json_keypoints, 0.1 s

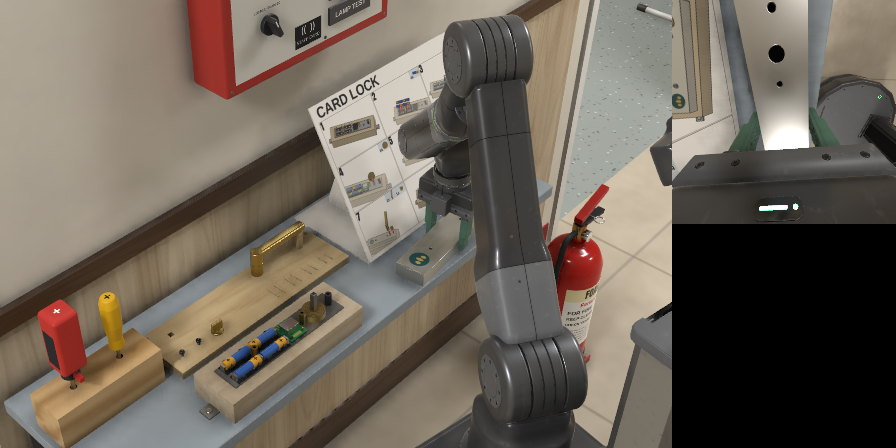R 487 -246 21, 0 0 -100, -96 -29 0, 58. Base. Camera -528 785 1204, 62 -47 -63, -60 -80 1
{"arm": {"points": [487.1, -245.8, 140.7, 524.5, -234.8, 20.8, 450.1, -257.1, 20.6]}, "base": [0.0, 0.0, 0.000]}

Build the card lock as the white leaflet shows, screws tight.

{"arm": {"points": [486.7, -244.6, 144.6, 519.2, -234.6, 24.7, 454.5, -254.0, 24.6]}, "base": [-0.1, -0.2, 0.000]}
